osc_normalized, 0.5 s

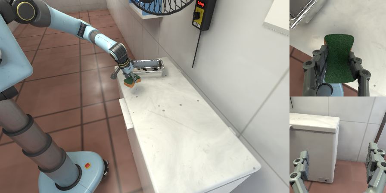R 436 -335 944, 64 76 -7, 76 -64 11, 104. L 323 523 950, 8 35 -93, 95 -30 -3, 39. Camera 743 -111 1514, -34 64 -69, 89 46 -2

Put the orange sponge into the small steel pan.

[0.000, 0.000, 0.000, 0.000, 0.000, 0.000, -1.00, -0.004, 0.428, 0.024, -0.039, 0.006, 0.414, 0.30]
